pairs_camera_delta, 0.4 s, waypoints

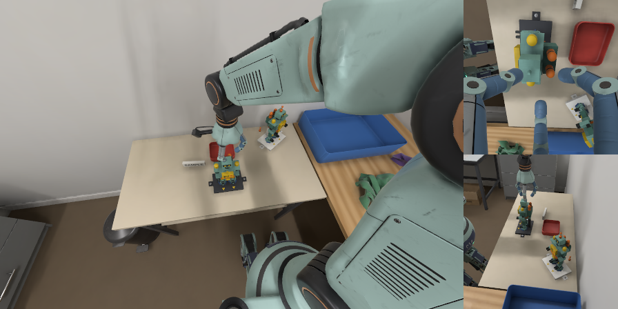R -15 -13 552, -2 53 85, 33 -80 51, 51, tips 0 -34 146, 29 17 146, -29 17 146. Base. Camera 705, 0 -53 -85

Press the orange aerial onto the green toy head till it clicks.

position x=+43 y=-98 z=+111 rotation rx=+3.8 ry=+2.1 rz=-16.2 grip=+1 thumb thumb_x=+0 thumb_y=+0 thumb_z=+0 index index_x=+1 index_y=+0 index_z=+0 middle middle_x=-1 middle_y=+1 middle_z=+0
